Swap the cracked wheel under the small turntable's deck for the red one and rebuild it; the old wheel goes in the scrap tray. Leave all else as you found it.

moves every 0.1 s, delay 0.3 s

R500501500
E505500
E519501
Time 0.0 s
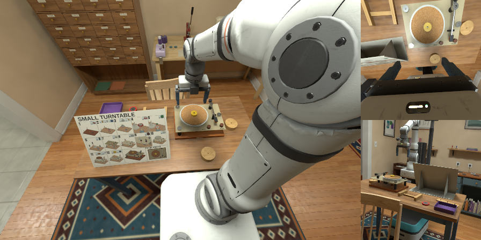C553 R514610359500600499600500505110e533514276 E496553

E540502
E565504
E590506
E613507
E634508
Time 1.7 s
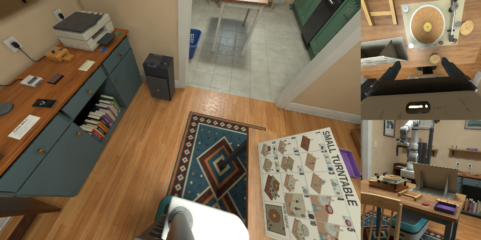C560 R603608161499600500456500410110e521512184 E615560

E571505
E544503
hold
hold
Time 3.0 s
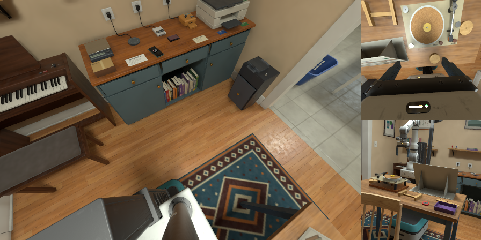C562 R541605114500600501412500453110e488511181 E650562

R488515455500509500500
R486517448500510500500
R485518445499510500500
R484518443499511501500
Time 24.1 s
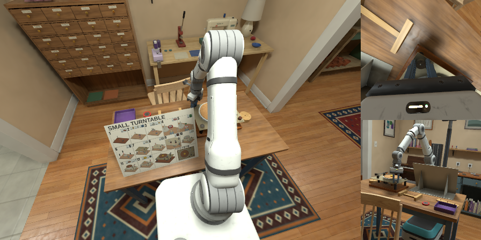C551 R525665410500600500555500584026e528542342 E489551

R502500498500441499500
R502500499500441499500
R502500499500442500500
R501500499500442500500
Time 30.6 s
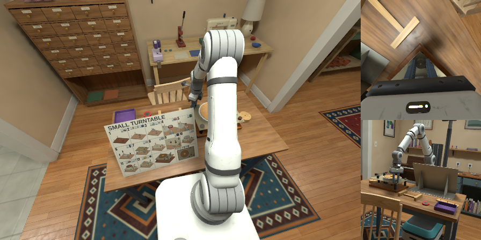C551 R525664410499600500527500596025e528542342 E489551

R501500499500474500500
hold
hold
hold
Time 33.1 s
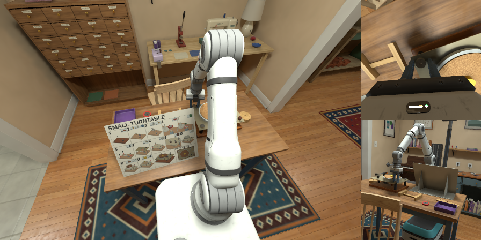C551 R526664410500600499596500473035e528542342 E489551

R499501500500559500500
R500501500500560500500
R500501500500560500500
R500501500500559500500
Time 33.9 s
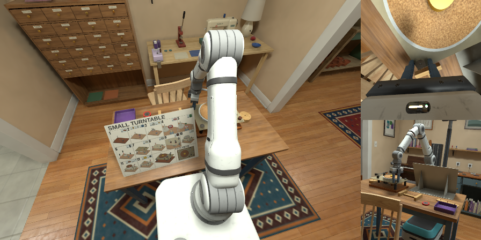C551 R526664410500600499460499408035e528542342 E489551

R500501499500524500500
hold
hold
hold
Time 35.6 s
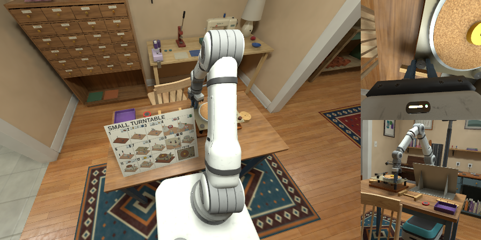C551 R526664410500600500559500419025e528542342 E489551

R499500497500437500500
R500500497499437500500
R500500497499436500500
R500500497499436499500
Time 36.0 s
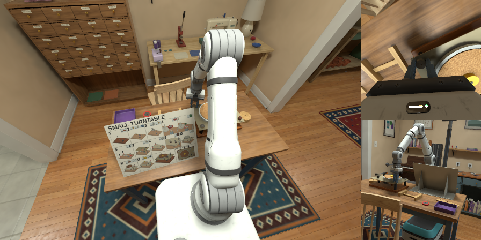C551 R526664410500600500600500507025e528542342 E489551

R501500498500437499500
R501500498500437500500
R501500498500436500500
R501500498500436499500
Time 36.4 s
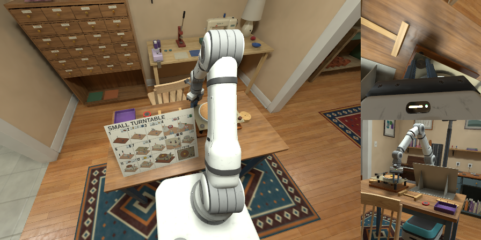C551 R525664410500600500557500582025e528542342 E489551

R501500498500437499500
R501500499500437499500
R501500499500450500500
R501500499500473500500
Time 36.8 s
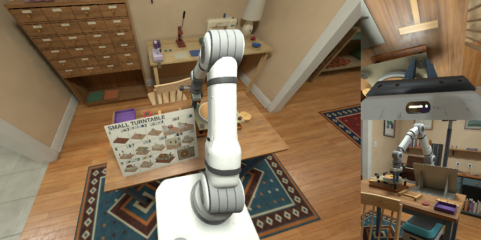C551 R526664410500600500471500596025e528542342 E489551

hold
hold
hold
R501501499500500500510
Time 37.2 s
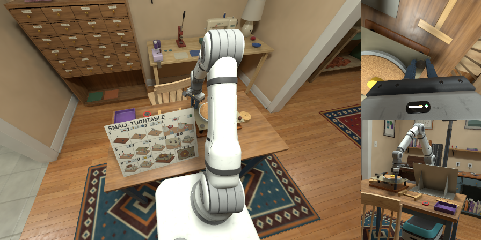C551 R526664410500600500432500573025e528542342 E489551

hold
hold
hold
hold
hold
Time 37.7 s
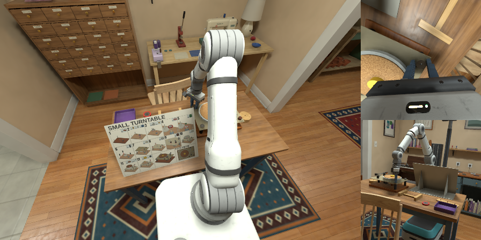C551 R526664409500600499432500573035e528542342 E489551

R500500500500512500500
R500500500500535500500
R500501500500553500500
R500501500500559500500
R500501500500559500500
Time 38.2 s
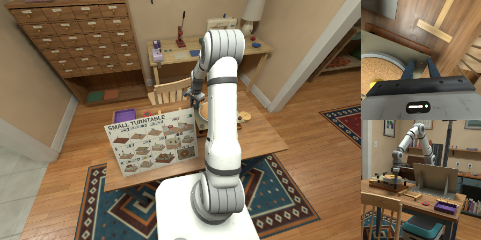C551 R526664410500600500450500586035e528542342 E489551

R500501500500559500500
R500501500500559500500
R500501500500559500500
R499501500500559500500
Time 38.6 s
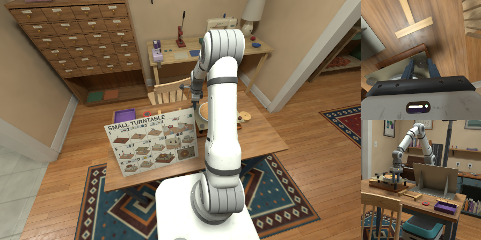C551 R526664410500600500532500595035e528542342 E489551

R499501499500560500500
R500501499500560500500
R501501500500559501500
R500501500500559501500
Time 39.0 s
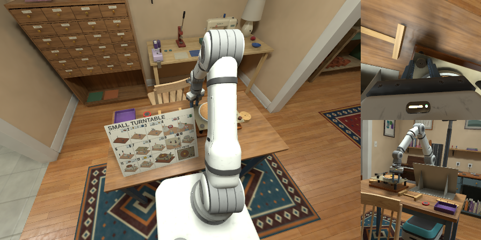C551 R525664410500600500593500538035e528542342 E489551

R500501500500559500500
R500501500500559500500
R500501500500559500500
R500501500500559501500
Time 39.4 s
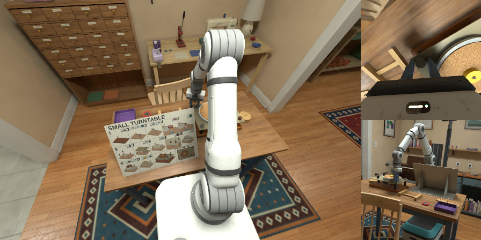C551 R526664410500600500589500455035e528542342 E489551

R500501500500559500500
R500501500500560500500
R500501500500560500500
R500501500500559500500
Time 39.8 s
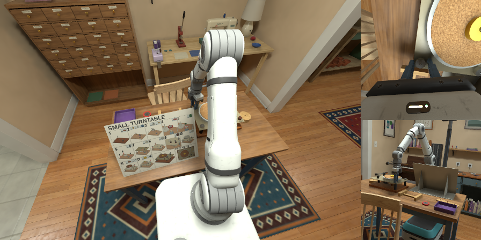C551 R526664410500600500525500403035e528542342 E489551

R500500499500559500500
R500500499500546500482
R500501500500524500500
hold
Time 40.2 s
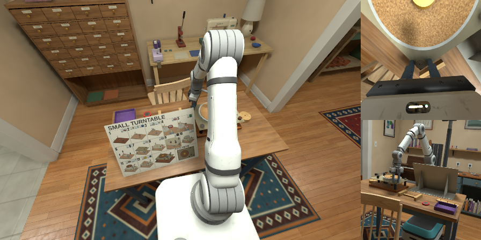C551 R526664410500600499443499418035e528542342 E489551

hold
hold
hold
R499501499500486500500
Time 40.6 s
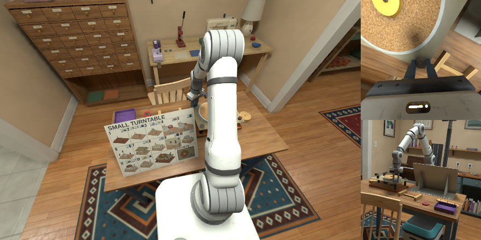C551 R526664410500600499427500432025e528542342 E489551

R499501499500462500500
R499501499500444500500
R499501499500438500500
R499501499500437500500
R499501499500437500500
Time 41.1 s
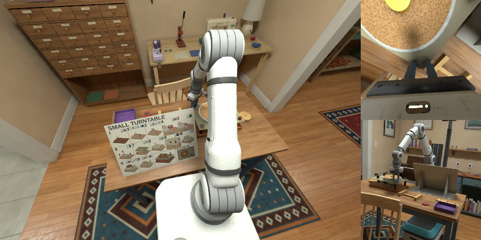C551 R526664410500600500454500411025e528542342 E489551

R499501498500437500500
R499501498499437500500
R500501498499436500490
R500501499499436500500
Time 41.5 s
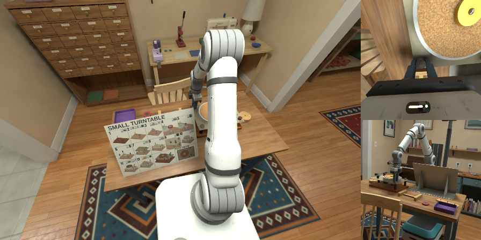C551 R526664410500600500540500408025e528542342 E489551

R500501499500437500500
R500501499500437500500
R500501499500438499500
R500501499500438499500
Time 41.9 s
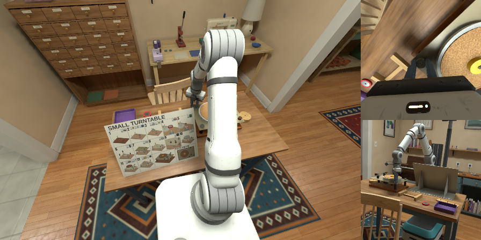C551 R526664410500600500597500475024e528542342 E489551

R500501499500438499500
R500501499500437499500
R500501499500437499500
R500501499500438499500
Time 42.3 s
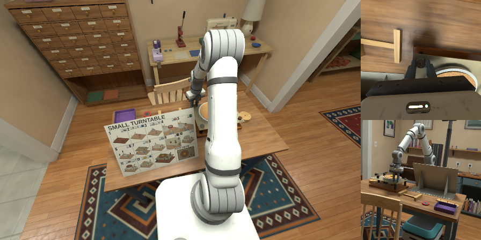C551 R526664410500600500580501560024e528542342 E489551

R500501499500438500500
R500501499500438500500
R500501499500438500500
R500501498500438500500
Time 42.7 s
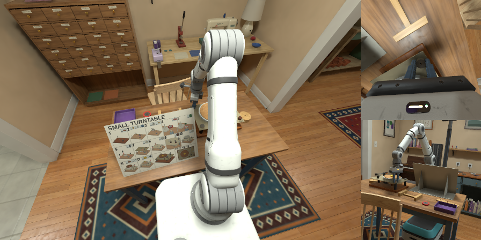C551 R526664410500600499503501600024e528542342 E489551

R500501498500451500500
R500501498500475500500
hold
R500501498500499500500
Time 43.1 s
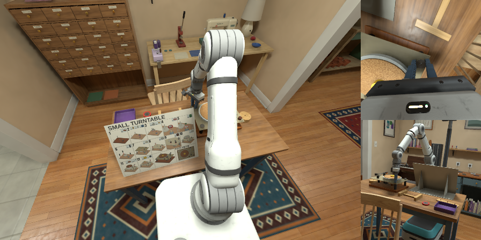C551 R526664410500600499431500573024e528542342 E489551

hold
hold
R500501498500501500511
hold
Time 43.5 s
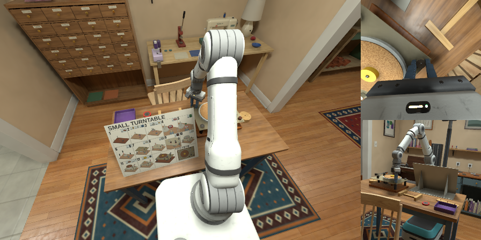C551 R526664410500600499417500555024e528542342 E489551

hold
R500501500
R500501501500513500500
R500501500500537500500
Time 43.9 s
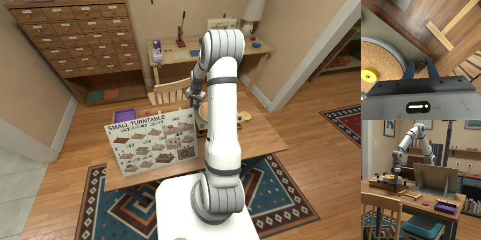C551 R526664409500600499417500555035e528542342 E489551

R500501500500555500500
R500501500500562500500
R500501500500562500500
R500501500500562500500
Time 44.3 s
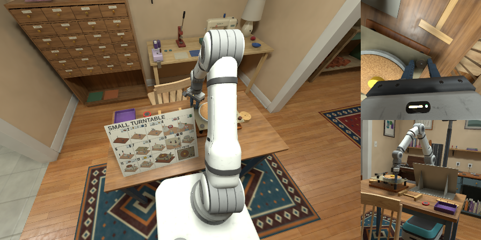C551 R526664409500600499449501586035e528542342 E489551

R500501500500562500500
R500501500500562500500
R500501500500562500500
R500501500500562500500
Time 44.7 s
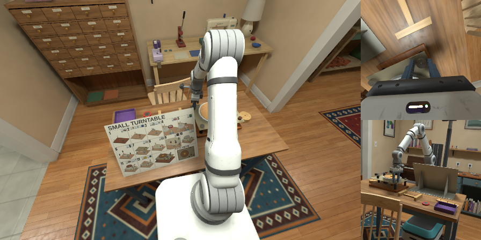C551 R526664410500600500536501593035e528542342 E489551

R500501500500563500500
R500501499500563500500
R500501499500562500500
R500501500500562500500
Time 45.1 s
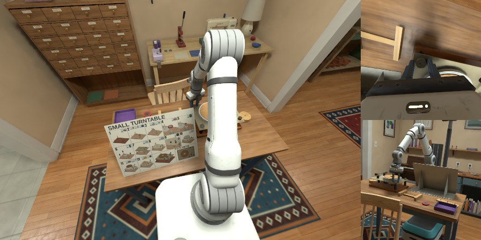C551 R526664410500600500595500530035e528542342 E489551

R500501500500562500500
R500501500500562501500
R500500500500562501500
R500500500500562500500
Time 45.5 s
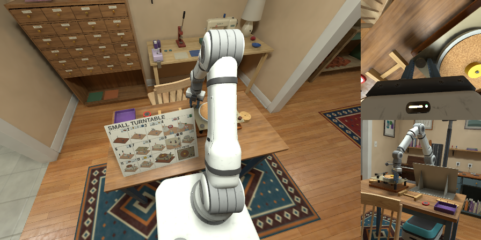C551 R526664410500600500583499444035e528542342 E489551

R500501500500562500500
R500501500500562500500
R500501500500562500500
R500501500500562500500
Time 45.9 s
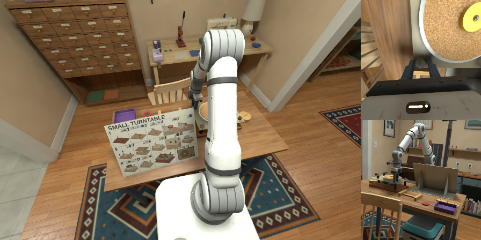C551 R526664410500600499519499402035e528542342 E489551

R500501499500562500500
R500501499500563500500
R500501500500549500482
R500501500500525500500
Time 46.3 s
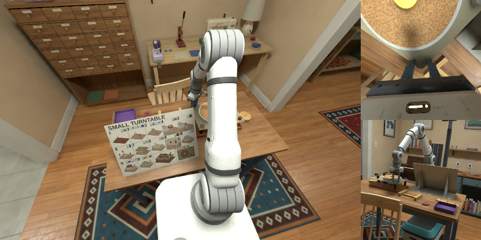C551 R526664410500600499427499432035e528542342 E489551

hold
hold
hold
hold
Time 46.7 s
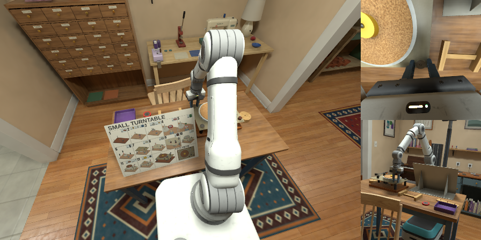C551 R526664409500600499404500471025e528542342 E489551

R499501500500486500500
R499501500500463500490
R499501500500445500500
R499501500500438500500
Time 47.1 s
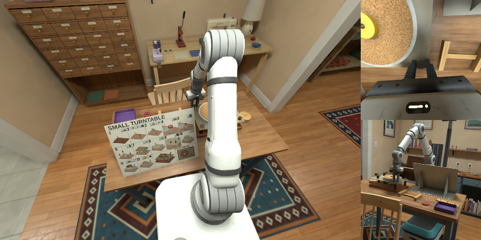C551 R526664410500600499407500464024e528542342 E489551

R499501500500437500500
R499501499500437500500
R499501499500437500500
R498501499500437500500
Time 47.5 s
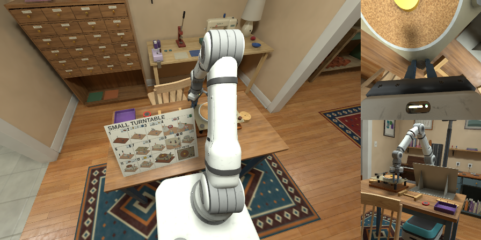C551 R526664410500600499464499407024e528542342 E489551

R498501498500437500500
R499501498500437500500
R499501498500437500500
R499501498500437500500
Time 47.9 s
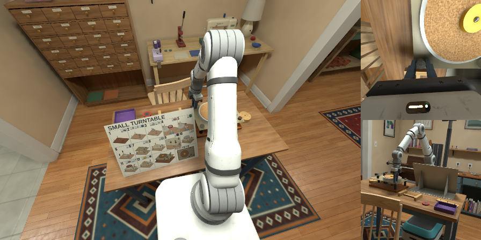C551 R526664410500600500550500414024e528542342 E489551

R499501497500437500500
R499501497500437500500
R500501497499437500500
R500501497499437500500
